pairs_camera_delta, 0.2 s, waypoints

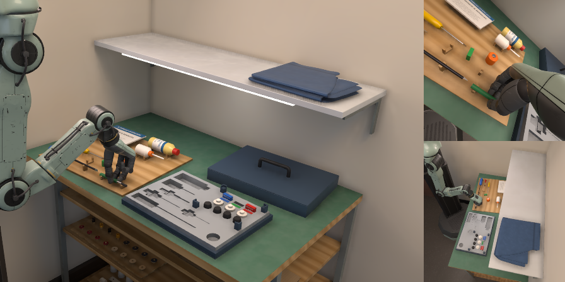R -342 130 1634, -18 95 23, 55 -10 83, 9, tips 20 41 149, 31 69 150, 8 69 150, -14 48 78. Base. Camera 1625, 6 -91 -40

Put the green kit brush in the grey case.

position x=+2 y=-17 z=-7 grip=-9 thumb thumb_x=+1 thumb_y=+9 thumb_z=-3 index index_x=-1 index_y=-4 index_z=-1 middle middle_x=+0 middle_y=-4 middle_z=-2 ring ring_x=+0 ring_y=+0 ring_z=-4 | base forward=+0 left=+0 turn_left=+0.0
